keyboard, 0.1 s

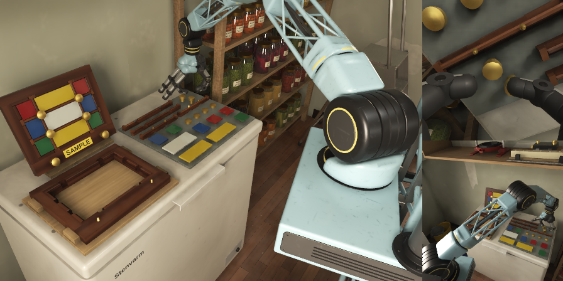R -55 735 1370, 0 100 0, -92 0 -39, 31, tips 0 -29 158, 30 125 157, 0 26 160, -30 125 157. Base. Camera 1649, 2 58 81, 100 -4 0

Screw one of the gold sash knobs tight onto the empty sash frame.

> d1 f7 x1
